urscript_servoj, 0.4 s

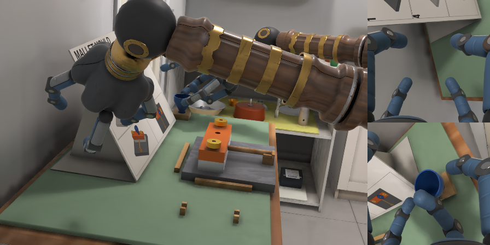R joints 24 12 -11 75 42 -50 125, 800 -287 77, 69 34 -63, -57 -27 -77, 71, tips 0 -105 179, 50 0 179, 0 -14 139, -50 0 179. L joints 26 8 -6 96 42 -77 13, 731 284 191, 59 -47 -65, -76 -60 -25, 99, tips 0 59 179, 59 0 179, 0 -59 179, -59 0 179. Torso joints 578. Camera 249 994 470, 38 -87 -32, -90 -42 8
servoj([0.4157, 0.2057, -0.1858, 1.3027, 0.7389, -0.8795, 2.1767]) # right
rq_move(162) # right
set_thumb([0.000, -0.105, 0.179]) # right
set_index([0.050, 0.000, 0.179]) # right
set_middle([0.000, -0.014, 0.139]) # right
set_ring([-0.050, 0.000, 0.179]) # right
servoj([0.4539, 0.1343, -0.1126, 1.6821, 0.7398, -1.3354, 0.2185]) # left
rq_move(126) # left
set_thumb([0.000, 0.059, 0.179]) # left
set_index([0.059, 0.000, 0.179]) # left
set_middle([0.000, -0.059, 0.179]) # left
set_ring([-0.059, 0.000, 0.179]) # left
set_torso([0.578])

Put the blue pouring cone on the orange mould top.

servoj([0.4104, 0.2130, -0.1871, 1.2852, 0.7412, -0.8666, 2.1735]) # right
rq_move(171) # right
set_middle([0.000, -0.022, 0.125]) # right
set_middle([0.001, -0.060, 0.179]) # left
